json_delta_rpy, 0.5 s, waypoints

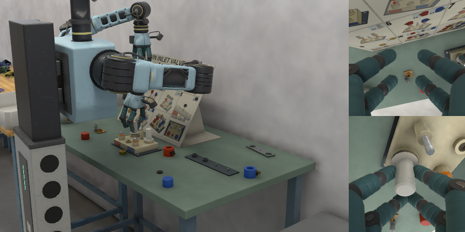R 266 123 839, -12 18 -98, -86 -50 1, 15, tips 19 -18 131, 19 13 131, -19 7 130, -19 -4 130. L 401 284 1033, 0 0 -100, -17 -99 0, 24, tips 19 20 131, 19 -20 131, -19 -19 131, -19 19 131. Base. Camera -462 -1439 1354, 49 83 -27, 86 -51 -1

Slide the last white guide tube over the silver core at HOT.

{"right": {"position": {"x": 0.0, "y": -0.7, "z": 4.3}, "rotation": {"roll": 0.3, "pitch": 0.1, "yaw": 0.0}, "grip": 0.00, "thumb": {"thumb_x": 0.1, "thumb_y": 7.6, "thumb_z": -2.4}, "index": {"index_x": 0.0, "index_y": -13.1, "index_z": -4.8}, "middle": {"middle_x": 0.0, "middle_y": -11.5, "middle_z": -5.8}, "ring": {"ring_x": 0.0, "ring_y": 12.1, "ring_z": -6.5}}, "left": {"position": {"x": 0.4, "y": 0.0, "z": -0.1}, "rotation": {"roll": 0.4, "pitch": 0.3, "yaw": 0.0}, "thumb": {"thumb_x": 0.0, "thumb_y": 0.1, "thumb_z": 0.8}, "index": {"index_x": 0.0, "index_y": 0.0, "index_z": -0.1}, "middle": {"middle_x": 0.0, "middle_y": 0.3, "middle_z": 0.2}, "ring": {"ring_x": 0.0, "ring_y": 0.3, "ring_z": 0.1}}, "base": {"forward": 0.1, "left": 0.1, "turn_left": 0.0}}
